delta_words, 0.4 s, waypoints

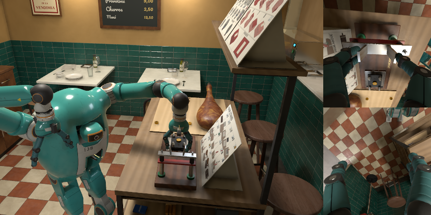R -398 573 818, 0 100 0, 58 0 82, 126, tips 0 -75 146, 12 74 147, -12 74 147. L 84 683 1033, -1 100 1, -99 -1 10, 72, tips 0 46 145, 12 -43 147, -12 -43 146. Base. Camera 1767, 1 42 91, 100 -1 0

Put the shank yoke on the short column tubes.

R right 0i500500500m500500500 L left 1 open 8t500504500i500495501m500495501 B500500500
